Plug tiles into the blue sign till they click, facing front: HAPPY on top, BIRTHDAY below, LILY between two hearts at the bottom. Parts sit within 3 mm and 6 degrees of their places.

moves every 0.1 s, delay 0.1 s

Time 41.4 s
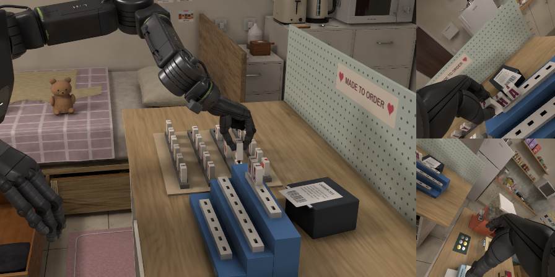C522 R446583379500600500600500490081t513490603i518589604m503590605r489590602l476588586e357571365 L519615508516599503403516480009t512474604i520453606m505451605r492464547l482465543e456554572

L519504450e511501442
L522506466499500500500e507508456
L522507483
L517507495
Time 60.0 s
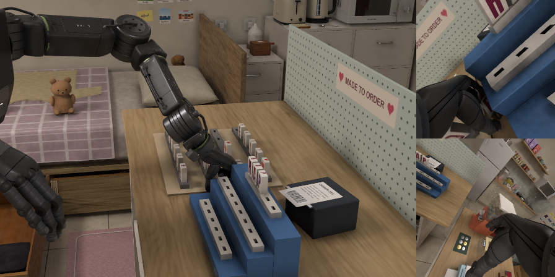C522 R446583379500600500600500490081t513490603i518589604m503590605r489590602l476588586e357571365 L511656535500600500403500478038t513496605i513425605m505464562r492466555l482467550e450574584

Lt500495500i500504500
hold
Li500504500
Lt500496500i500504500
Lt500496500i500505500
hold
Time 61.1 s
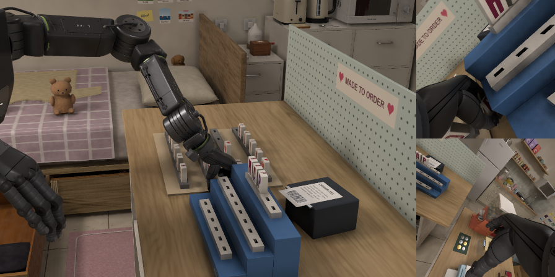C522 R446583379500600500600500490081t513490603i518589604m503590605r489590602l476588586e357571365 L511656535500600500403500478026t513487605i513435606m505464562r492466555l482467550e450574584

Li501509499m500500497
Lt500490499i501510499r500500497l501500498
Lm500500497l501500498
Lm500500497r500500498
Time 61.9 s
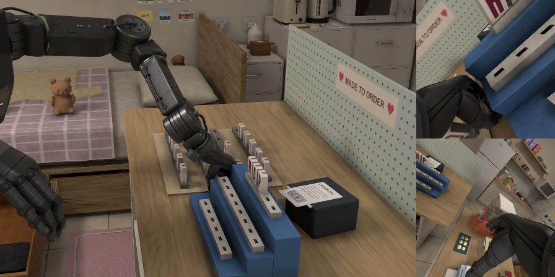C522 R446583379500600500600500490081t513490603i518589604m503590605r489590602l476588586e357571365 L511656535500600500403500478024t512487605i513436605m505464556r492466551l482467546e450574584

L499493501e500493501
L498487501e500489502
L493480501m500499499r500499498l500499499
L487475501
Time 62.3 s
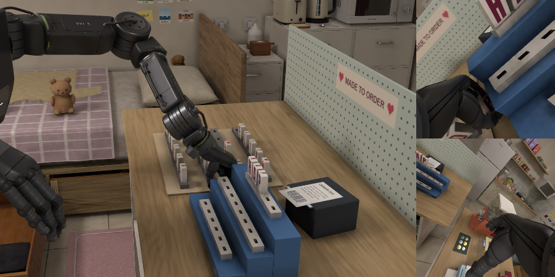C522 R446583379500600500600500490081t513490603i518589604m503590605r489590602l476588586e357571365 L510653535500600500403500478024t512486604i513436606m505464554r492467549l482467544e450572585

L476476497
L466480492
L460486485500502501500
L457490480500505501500r499499499l500499499e498497503
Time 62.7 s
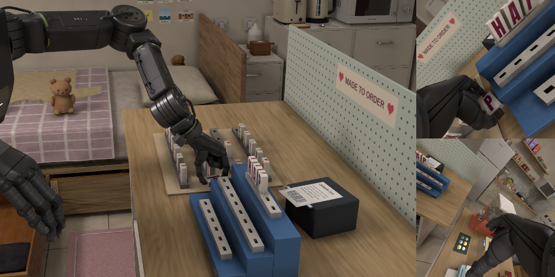C522 R446583379500600500600500490081t513490603i518589604m503590605r489590602l476588586e357571365 L502646533501600500403500478024t512486604i513436605m505463553r492466548l482466543e448569589

L457495474500508501500e502499497
L459499469500510500500e506502491
L462504465500510500500e510506485
L466508463500510501500e513509479
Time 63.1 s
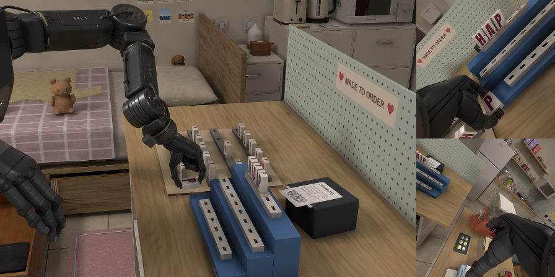C522 R446583379500600500600500490081t513490603i518589604m503590605r489590602l476588586e357571365 L488644524500600500401500487024t512486604i513436605m505463553r491465547l482465543e448568589

L474514463500510501500e514512476
L482519466499510501500e514512472
L490521473499509500500e510514478
L495520482499508500500e506513484
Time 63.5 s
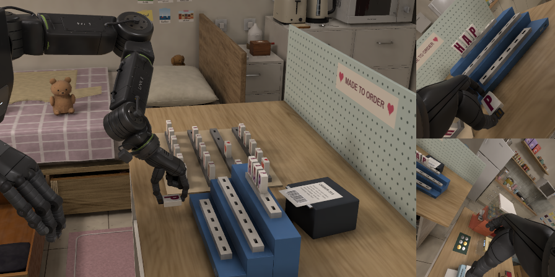C522 R446583379500600500600500490081t513490603i518589604m503590605r489590602l476588586e357571365 L480649511500600500400500498024t512486604i513436605m505463553r491465547l482465542e453572581

L498513492e503507492
Le501503497
L499501500500501500500
hold
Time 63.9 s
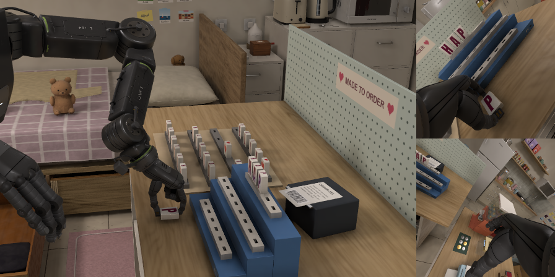C522 R446583379500600500600500490081t513490603i518589604m503590605r489590602l476588586e357571365 L479654508500600500400500504024t512486604i513436605m505463553r491465547l482465542e454575577

hold
Lt502491499r500499500
L500501501
L500502502
L500504502
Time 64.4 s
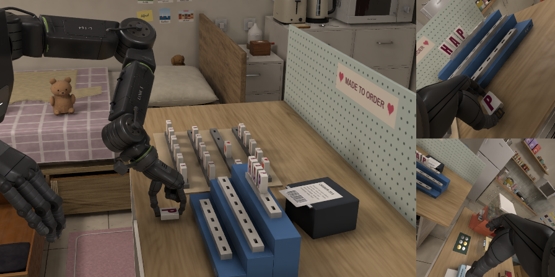C522 R446583379500600500600500490081t513490603i518589604m503590605r489590602l476588586e357571365 L479654507499600500400499504024t513486604i513436605m505463553r491464547l482465542e454575576

L500504501
L499504501
L499503501
hold
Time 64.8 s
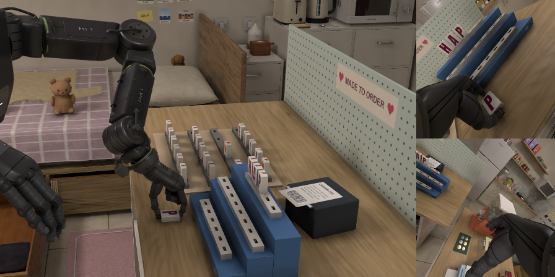C522 R446583379500600500600500490081t513490603i518589604m503590605r489590602l476588586e357571365 L480655508499600500400499504024t514486604i513436605m505463553r491464547l482465542e454576576

hold
hold
Lt500493500i501507499
Lt500498500i500502500
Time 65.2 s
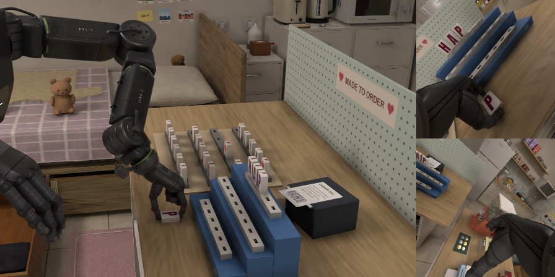C522 R446583379500600500600500490081t513490603i518589604m503590605r489590602l476588586e357571365 L480656508499600500400499504024t514486604i513436605m505463553r491464547l482465542e454576576

Lt500501500i500499500
Li500498500
Lt500502500i500498500
Lt500502500i500498500
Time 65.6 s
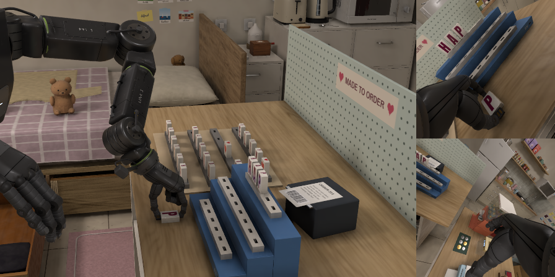C522 R446583379500600500600500490081t513490603i518589604m503590605r489590602l476588586e357571365 L480656508499600500400499504026t513487604i513434606m505463553r491464547l482465542e454576576

Lt500506500i500494500m500500501r500501501l500500501
Lt500508500i500492500m500501505
Lm500501506r500502505l500501503
Lt499504500m500501506r500501504l501502505
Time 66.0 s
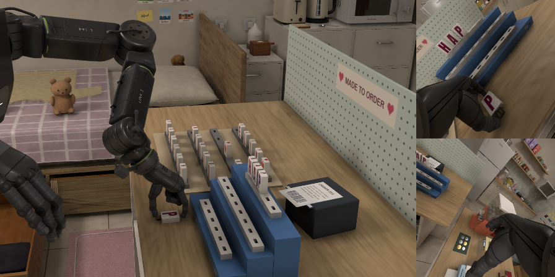C522 R446583379500600500600500490081t513490603i518589604m503590605r489590602l476588586e357571365 L480656508499600500400499504035t513493605i513428606m505463556r491465548l481465543e454576576

Lt499501500m500500505l501501504
Lr500499503l500500502
Lr500499503l500500501
Ll500500501
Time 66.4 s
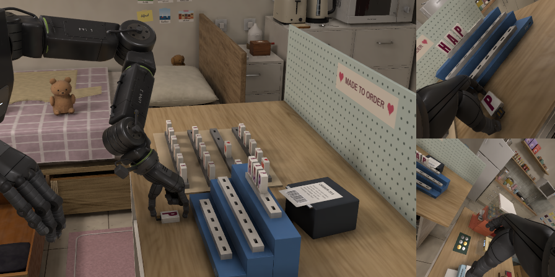C522 R446583379500600500600500490081t513490603i518589604m503590605r489590602l476588586e357571365 L480656508499600500400499504038t512496604i513426606m505464562r491466553l482466547e454576576

Lr500500502
Ll500500501
Lr500501501
L499494501
L499484501l501500501
L500471498498500499500
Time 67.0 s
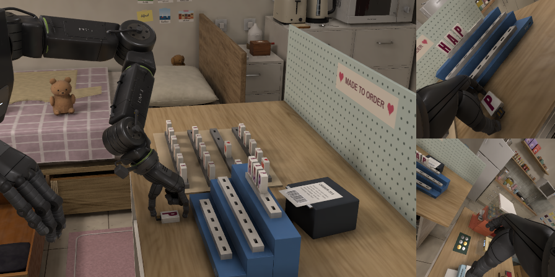C522 R446583379500600500600500490081t513490603i518589604m503590605r489590602l476588586e357571365 L480655508499600500400499504038t512496605i513426606m505464562r491466555l481466549e454576576

L502460493496500500500e499479508
L505454486491501500500l500501501e499476506
L508450477486501501500e499478504
L511450471482502501500e499481504
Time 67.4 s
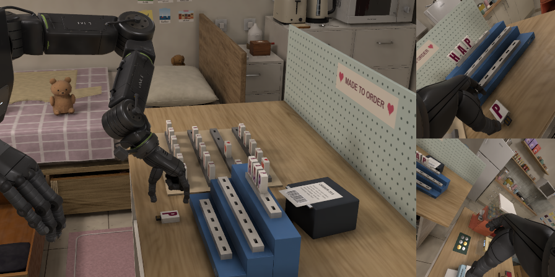C522 R446583379500600500600500490081t513490603i518589604m503590605r489590602l476588586e357571365 L480644505500600495400500504038t512496605i513426606m505464562r491466555l482467550e454570579

L512450467480502501500
L512450466480502501500
L512451466480502501500
L512450466479502501500e501490497
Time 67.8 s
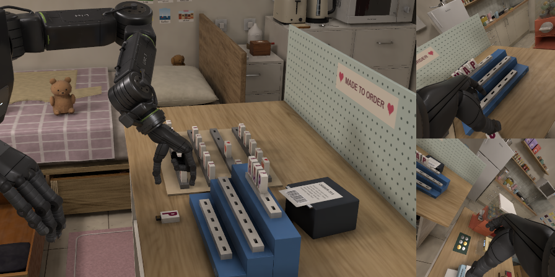C522 R446583379500600500600500490081t513490603i518589604m503590605r489590602l476588586e357571365 L485627494498597474400500506038t512496605i513426606m505464562r491466555l482467550e454564580

L512451466479502501500e502491495
L512451466479501501500e503491493
L511451466479501501500
L511453468480501500500
